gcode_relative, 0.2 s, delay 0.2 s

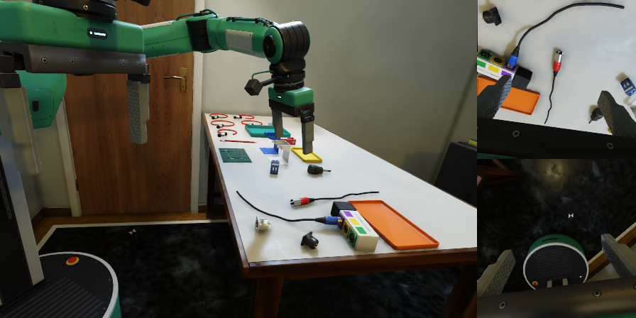R 663 -125 253, 0 0 -100, 0 -100 0, 110. L 769 289 187, 16 19 -97, -76 65 1, 110. Camera 914 -289 347, -41 84 -35, 88 46 8

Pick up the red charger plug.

T1 G91 G1 X0.6 Y0.5 Z-0.3
T2 G91 G1 X3.9 Y8.0 Z-33.2 A0.1 B-0.4 C0.0 S46.9
